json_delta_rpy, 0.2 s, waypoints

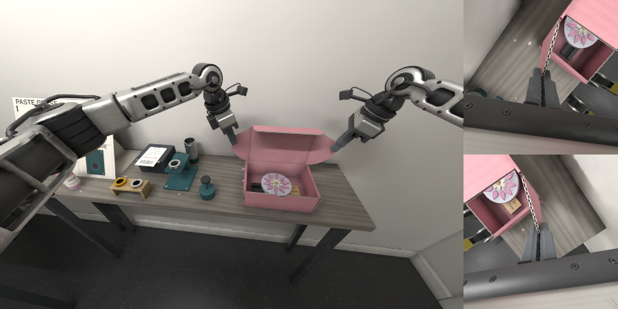R 552 -280 185, 14 29 -95, 90 -44 0, 2. L 556 47 185, 14 -30 -94, -91 -42 0, 2. Base. Head 6 39. Camera 125 8 474, 77 8 -63, 10 -100 0

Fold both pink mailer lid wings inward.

{"right": {"position": {"x": -9.1, "y": 5.5, "z": 0.0}, "rotation": {"roll": 0.0, "pitch": 0.0, "yaw": -9.0}, "grip": 0.00}, "left": {"position": {"x": -9.1, "y": -5.2, "z": 0.0}, "rotation": {"roll": 0.0, "pitch": 0.0, "yaw": 8.5}, "grip": 0.00}}
